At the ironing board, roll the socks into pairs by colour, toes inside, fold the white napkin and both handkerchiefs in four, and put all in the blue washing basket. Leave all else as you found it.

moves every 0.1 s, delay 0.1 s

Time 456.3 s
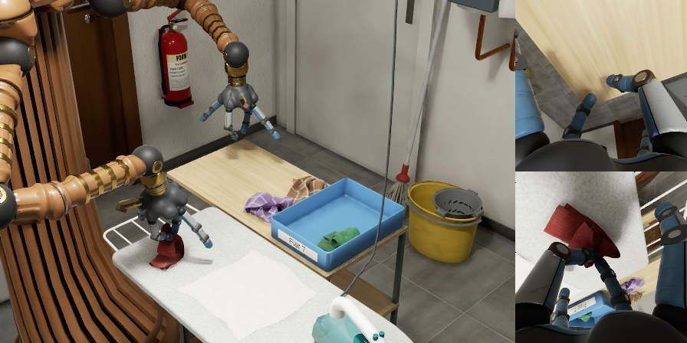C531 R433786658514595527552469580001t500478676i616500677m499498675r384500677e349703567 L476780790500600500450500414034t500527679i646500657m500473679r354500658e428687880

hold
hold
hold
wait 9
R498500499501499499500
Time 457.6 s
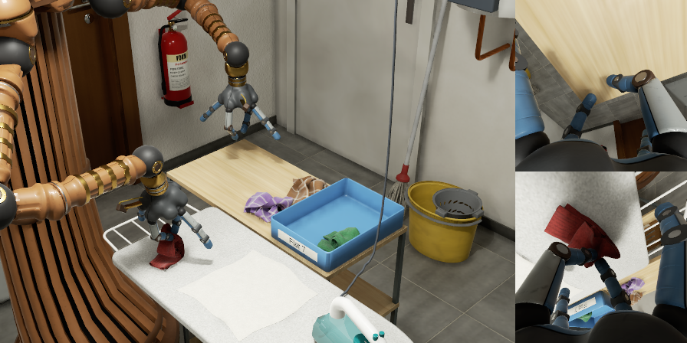C531 R433786658514595527552470580001t500478676i616500677m499498675r384500677e349703567 L476780790500600500450500414034t500527679i646500657m500473679r354500658e428687880

R497500498502498499500
R496500495502498499500
R495500492503497498500
R494501491505496497500
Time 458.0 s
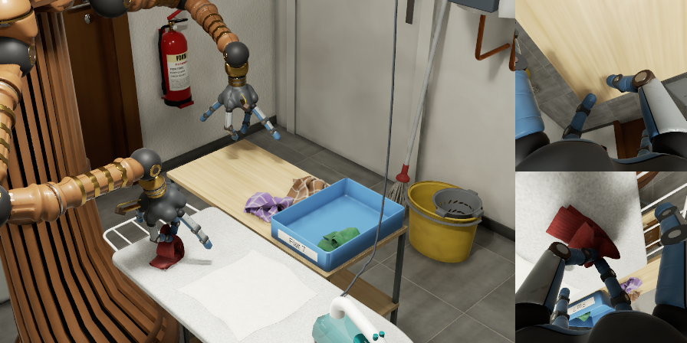C531 R432786656515594531549466580001t500478676i616500677m499498675r384500677e345702566 L477780790500600500450500414034t500527679i646500657m500473679r354500658e428687880

R494502490505495497500
R494502490505495498500
R494502491505495498500
R494503491505496497500
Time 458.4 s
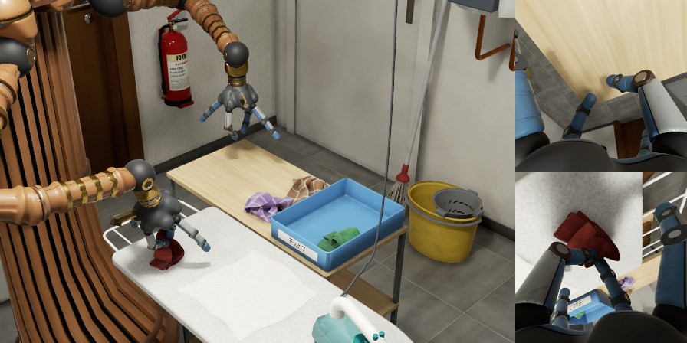C531 R429787652515591539541458581001t500478676i616500677m499498675r384500677e337699565 L476780790500600500450500414034t500527679i646500657m500473679r354500658e428687880

R494504491505496497500
R494505491505495498500m501474479
R495506491505495499500e494495498
R495506491504496499500
